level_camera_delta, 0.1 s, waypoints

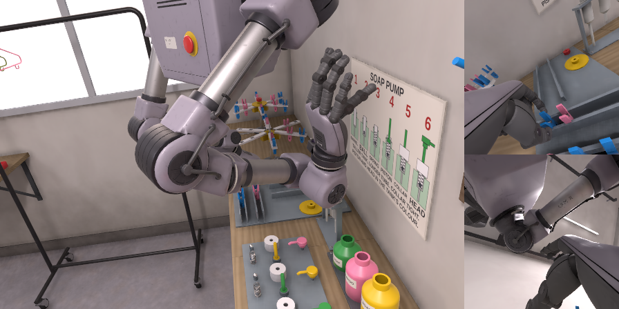R 185 154 569, 65 -75 14, -67 -65 -35, 96, tips 15 -12 123, 26 105 124, 5 106 125, -16 106 122, -40 102 103. L -5 676 1125, 0 100 0, -97 0 -26, 12, tips 15 -28 124, 22 -66 125, 5 -43 74, -11 -40 66, -27 -38 60. Base. Camera 747, -6 44 90, 99 14 0

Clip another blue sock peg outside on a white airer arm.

R500500500500500500500t500500500i500500500m500500500r500500500 L500500501500501500488t501491497i500509497m500500497r500500497l500500497 B500500500
